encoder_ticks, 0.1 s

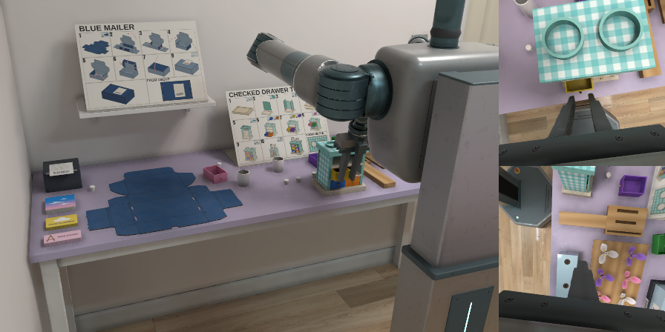R joints 83 55 -81 109 -92 95 -35, 569 -325 220, 0 0 -100, 100 -2 0, 0. L joints 94 6 -120 127 -118 72 -51, 426 -9 85, 24 1 -97, 1 -100 0, 30. Torso joints 764. Base. Camera -884 783 762, 87 -30 -39, -32 -95 1
2997,2679,1131,3293,997,3126,1644,0,3119,2117,678,3496,705,2872,1464,30,764,0,0,2048

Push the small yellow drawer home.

2997,2679,1131,3293,997,3126,1644,0,3122,2122,678,3487,709,2865,1451,30,764,0,0,2048
